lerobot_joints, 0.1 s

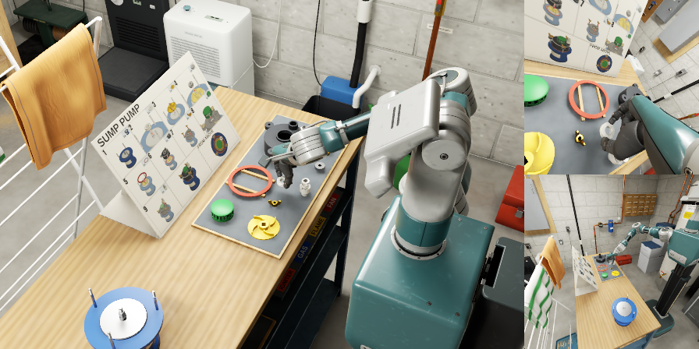R joints 63 83 -89 114 35 -64 91, 460 -415 71, 0 -1 -100, 76 -65 0, 15, tips 16 27 124, 15 69 125, 6 45 64, -10 42 58, -22 42 52. Torso joints 758. Base. Camera -16 620 1194, 33 -64 -70, -89 -45 -1
{"j1.pos": 62.8, "j2.pos": 83.2, "j3.pos": -88.6, "j4.pos": 114.3, "j5.pos": 34.9, "j6.pos": -63.8, "j7.pos": 91.1, "grip.pos": 16, "thumb_x.pos": 15.6, "thumb_y.pos": 26.7, "thumb_z.pos": 124.2, "index_x.pos": 15.4, "index_y.pos": 68.8, "index_z.pos": 125.2, "middle_x.pos": 6.3, "middle_y.pos": 44.8, "middle_z.pos": 64.4, "ring_x.pos": -10.0, "ring_y.pos": 41.9, "ring_z.pos": 57.8, "little_x.pos": -21.8, "little_y.pos": 41.5, "little_z.pos": 52.1, "t1.pos": 757.5, "forward.pos": 0.0, "left.pos": 0.0, "turn_left.pos": 0.0}

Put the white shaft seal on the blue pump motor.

{"j1.pos": 65.0, "j2.pos": 81.6, "j3.pos": -86.1, "j4.pos": 118.5, "j5.pos": 37.2, "j6.pos": -68.9, "j7.pos": 88.7, "grip.pos": 1, "thumb_x.pos": 15.7, "thumb_y.pos": 34.0, "thumb_z.pos": 122.7, "index_x.pos": 16.2, "index_y.pos": 61.6, "index_z.pos": 124.0, "middle_x.pos": 6.3, "middle_y.pos": 44.9, "middle_z.pos": 64.4, "ring_x.pos": -10.5, "ring_y.pos": 41.5, "ring_z.pos": 58.4, "little_x.pos": -21.3, "little_y.pos": 41.2, "little_z.pos": 52.3, "t1.pos": 757.5, "forward.pos": -0.1, "left.pos": -0.2, "turn_left.pos": 0.0}
